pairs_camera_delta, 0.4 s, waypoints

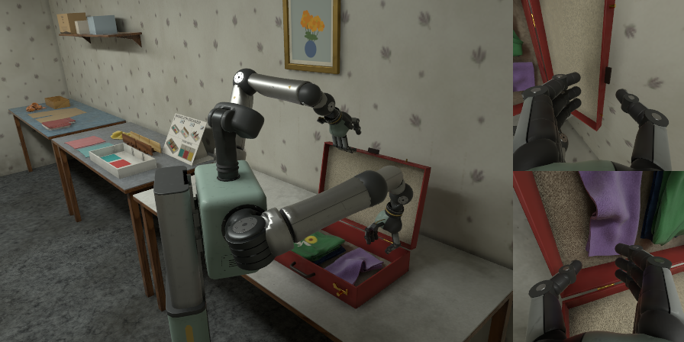R 454 267 1533, -13 82 56, -62 -51 60, 50, tips 0 -35 145, 23 33 147, 0 33 146, -23 33 147. L 361 -117 1563, 58 46 68, 51 -85 13, 53, tips 0 36 145, 23 -35 146, 0 -35 147, -23 -35 147. Base. Camera 949, -6 -93 -36

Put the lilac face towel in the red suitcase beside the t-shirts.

R: position x=-38 y=+9 z=-38 rotation rx=+0.0 ry=+0.2 rz=-0.7 grip=+8 thumb thumb_x=+0 thumb_y=-5 thumb_z=+0 index index_x=+0 index_y=+5 index_z=+0 middle middle_x=+0 middle_y=+4 middle_z=+0 ring ring_x=+0 ring_y=+4 ring_z=-1 | L: position x=-2 y=+69 z=-5 rotation rx=+4.2 ry=+10.1 rz=+22.6 grip=+6 thumb thumb_x=+0 thumb_y=+3 thumb_z=+0 index index_x=+0 index_y=-3 index_z=+0 middle middle_x=+0 middle_y=-3 middle_z=+0 ring ring_x=+0 ring_y=-3 ring_z=+0 | base forward=+0 left=+0 turn_left=+0.0
